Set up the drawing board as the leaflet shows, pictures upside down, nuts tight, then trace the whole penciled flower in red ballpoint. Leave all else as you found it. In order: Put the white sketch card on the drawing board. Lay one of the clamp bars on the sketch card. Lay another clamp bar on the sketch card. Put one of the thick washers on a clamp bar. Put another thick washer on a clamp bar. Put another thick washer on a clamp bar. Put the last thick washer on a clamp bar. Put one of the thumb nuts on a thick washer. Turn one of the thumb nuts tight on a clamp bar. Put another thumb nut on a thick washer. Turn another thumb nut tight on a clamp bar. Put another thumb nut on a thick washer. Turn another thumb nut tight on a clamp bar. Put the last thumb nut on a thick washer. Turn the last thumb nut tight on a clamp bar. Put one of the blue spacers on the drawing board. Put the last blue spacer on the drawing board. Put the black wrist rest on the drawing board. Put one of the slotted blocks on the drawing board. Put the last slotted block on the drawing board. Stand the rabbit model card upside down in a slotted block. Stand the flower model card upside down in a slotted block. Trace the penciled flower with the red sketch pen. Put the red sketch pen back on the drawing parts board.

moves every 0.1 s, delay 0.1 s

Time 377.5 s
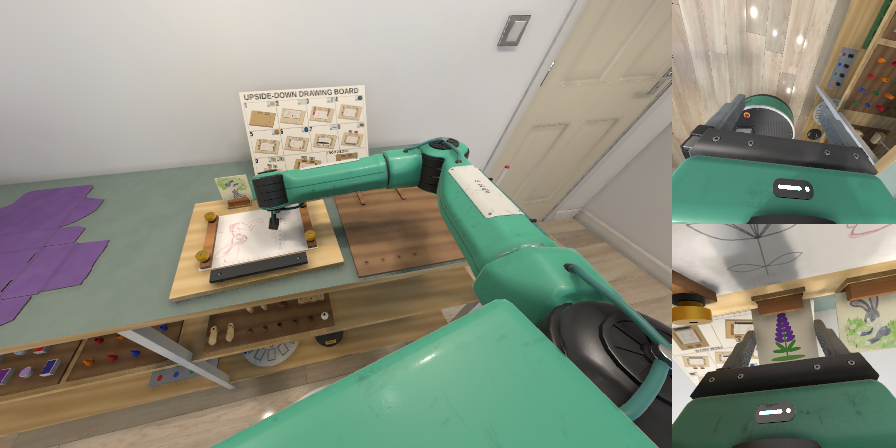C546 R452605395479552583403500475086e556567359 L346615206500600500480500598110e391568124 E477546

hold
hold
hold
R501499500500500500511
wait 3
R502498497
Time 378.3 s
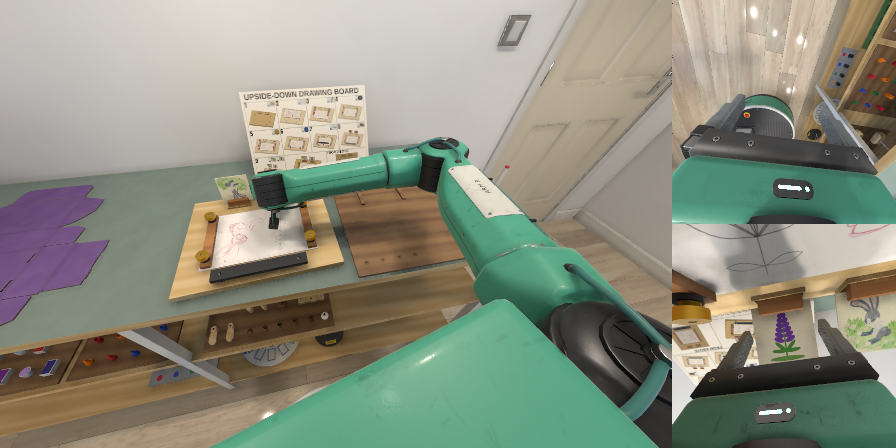C546 R452605395479552583403501475097e556567359 L346615206500600500480500598110e391568123 E477546

R504493490
R506485484
R506471484
R507459488500500499460
R512451494499498497460e510471500 Le499500500
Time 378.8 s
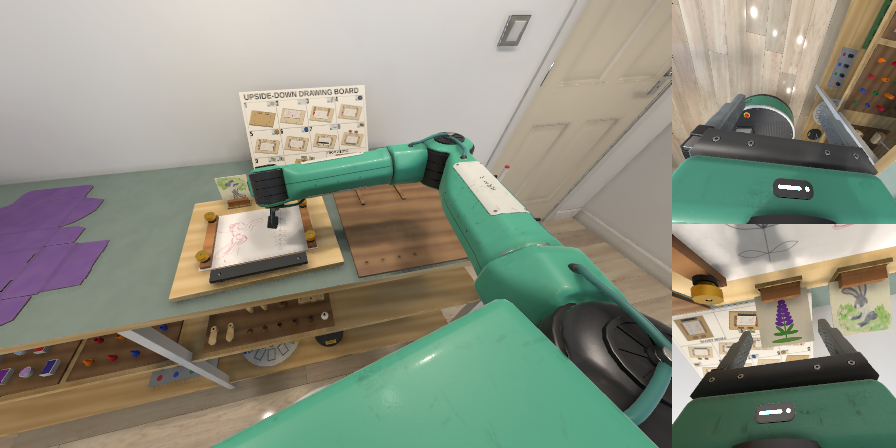C546 R454598390479552583403500475097e557564359 L346615206500600500480500598110e391568123 E477546

R521451499498497494460e520468499
R535460501496494490468e533472496 Le498500502
R547474501495492487500e545478493
R555488501494490485500
R558495501494489484500
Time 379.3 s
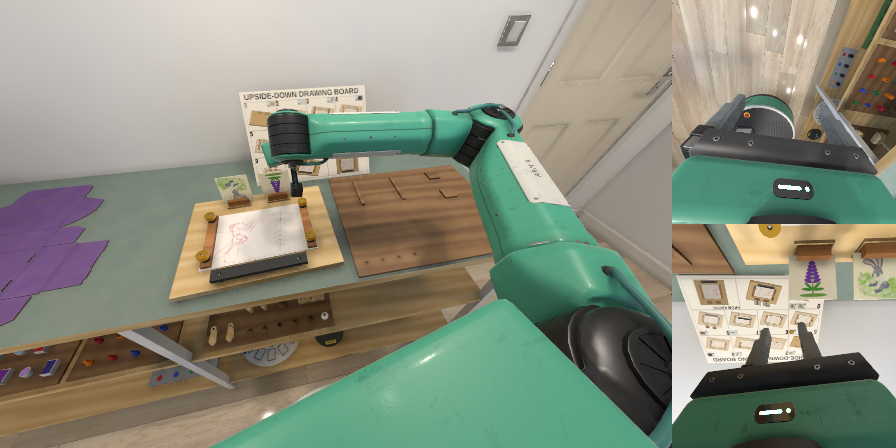C546 R471577389480560577408515465040e571550358 L346615206501600500480500598110e391568123 E477546

R559501501493488484500
R559501501493487484500
R559501501493487485500e553496476
R559501501493487486500
R559501501493486486500
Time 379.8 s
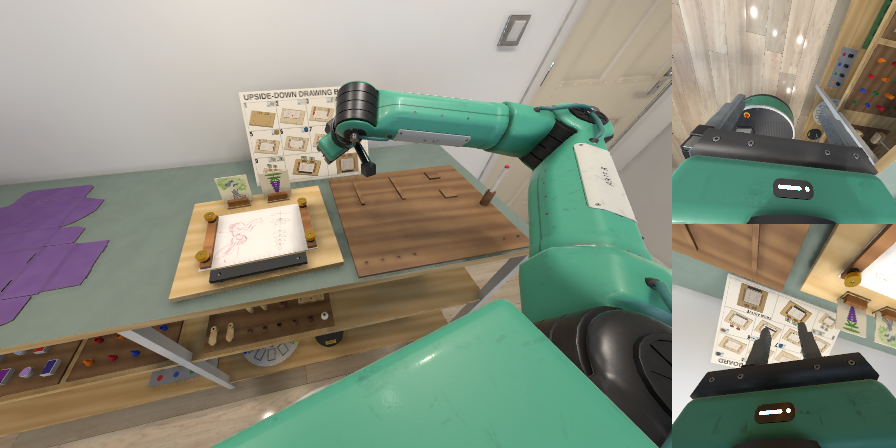C546 R502577390483574565426533442040e600547348 L346615206501600500480500598110e390568123 E477546

R559501500493485486500
R558501500492485487500
R558501500492485487500
R558500501493485488500
R559500500492484488500
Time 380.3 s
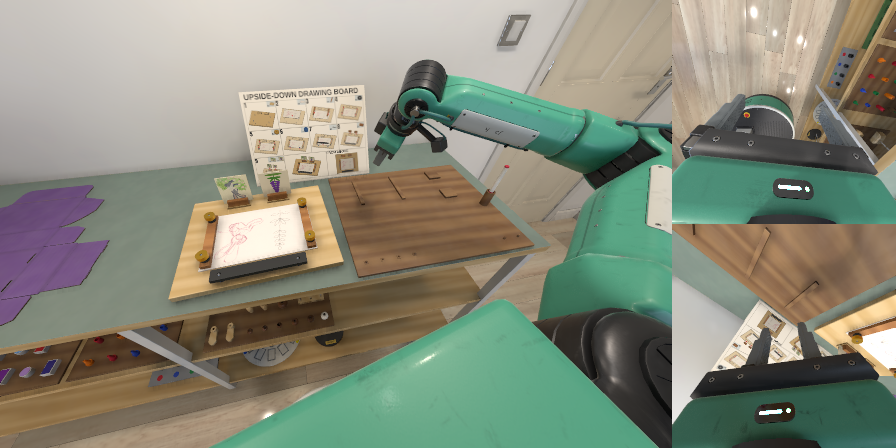C546 R532578390487586550454539420040e622550332 L346615206500600500480500598110e390568124 E477546

R559500500492484489500
R559500500492483490500
R558500500492483490500
R559500500492483491500
R558500500492483491500
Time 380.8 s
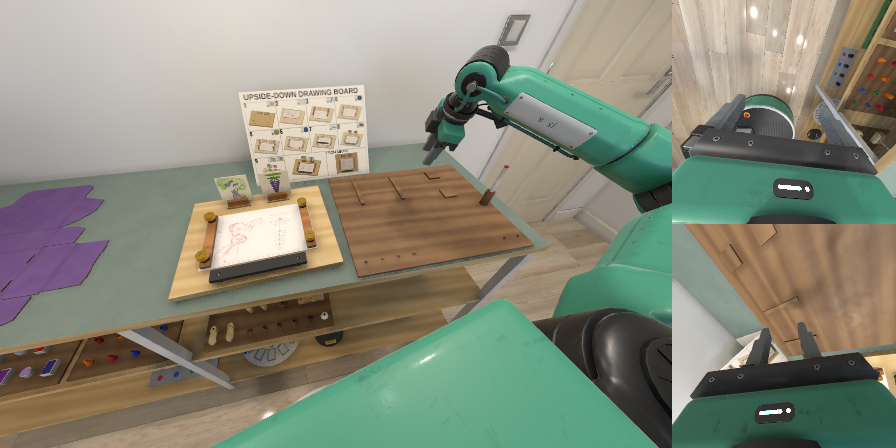C546 R563578390491594533488532406040e636554318 L346615206500600500480500598110e390568124 E477546

R559500500491482492500
R558500499491482493500
R558500500491482493500
R557500500491482494500
R556500500491482495500
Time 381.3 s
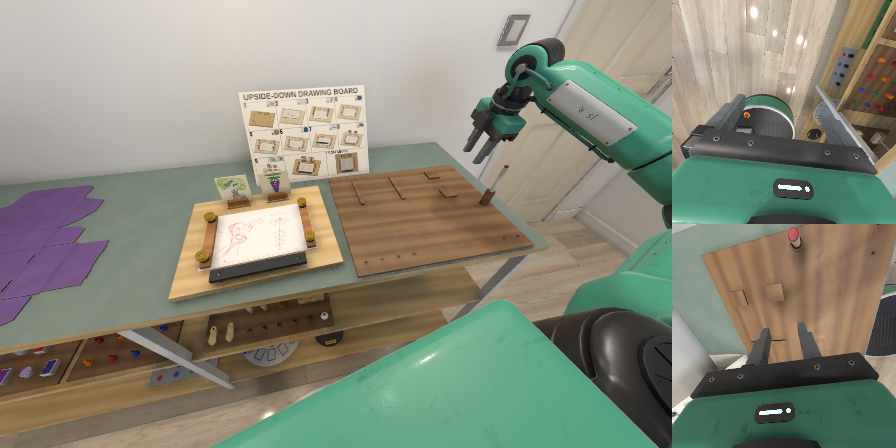C546 R594579391495599515523516404040e642557309 L346615206500600500480500598110e390568124 E477546

R553500499492483495500
R546501499493486496500
R534503499494489497500
R522504500496493498500
R511503500
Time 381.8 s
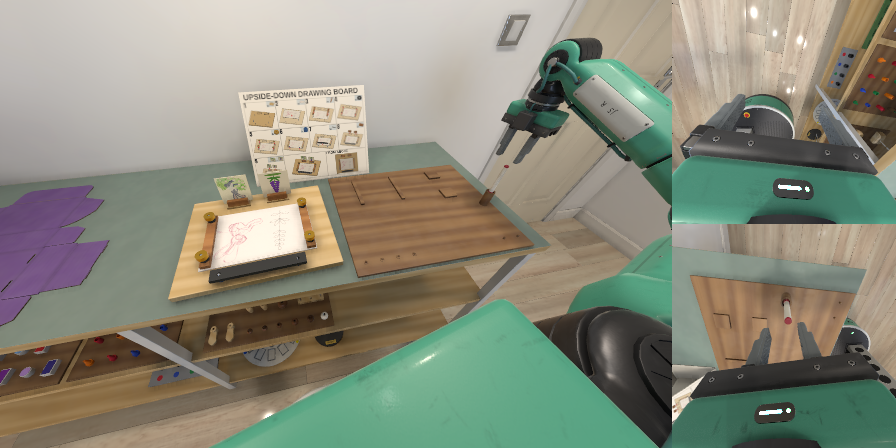C546 R618580390499600501547501412040e643557307 L346615206500600500480500598110e390568124 E477546

R503500499500499499500
hold
hold
hold
hold
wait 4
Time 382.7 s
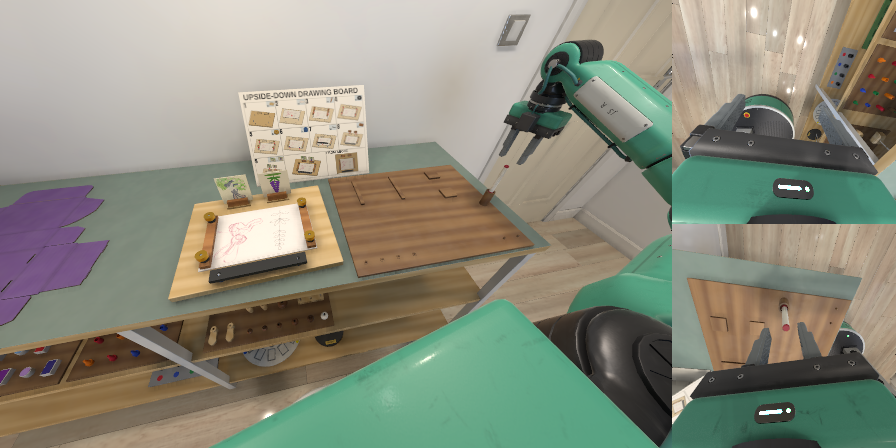C546 R620581391500600500549500413040e643557307 L346615206500600500480500598110e390568124 E477546

hold
R499499499
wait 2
R500501498
R498508496502500498500
R497517494503500497500
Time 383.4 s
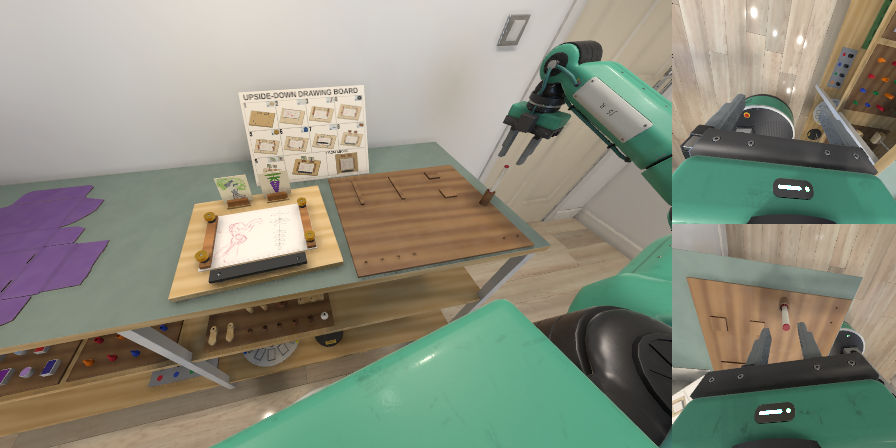C546 R619582390500600501549501413040e643557307 L346615206500600500480500598110e390568124 E477546

R498527496503500497500
R501535498
R501538500
R502535500
R501526500
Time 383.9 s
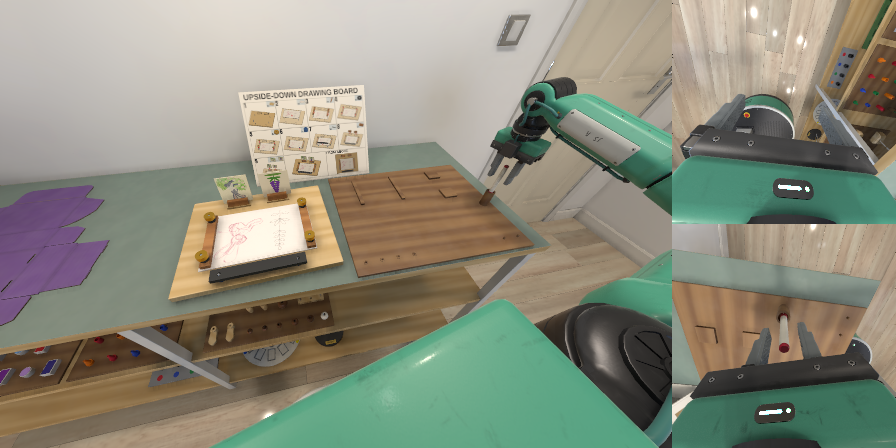C546 R619598390504600504549501413040e645559302 L346615206500600500480500598110e390568124 E477546

R501516500
R500507499
hold
R500499499
R500499499500500500460
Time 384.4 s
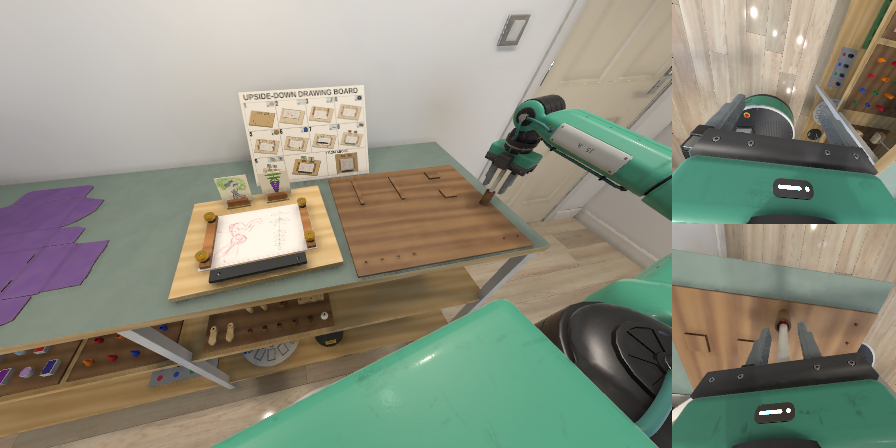C546 R619605390504600504549502413040e646559300 L346615206500600500480500598110e390568124 E477546

hold
hold
hold
R501497499
R500488499
